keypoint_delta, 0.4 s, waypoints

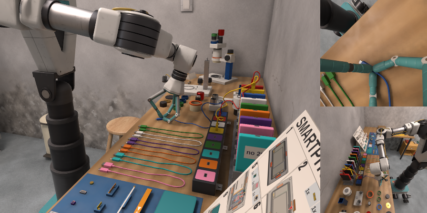R -1 426 914, -34 94 -2, 94 34 5, 4, tips 0 -9 164, 6 2 166, -9 4 167. Base. Camera 409, 0 36 93, 100 1 0

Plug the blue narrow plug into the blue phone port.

R499483499505501502497498502t500500500i495499497m505499498 B500500500
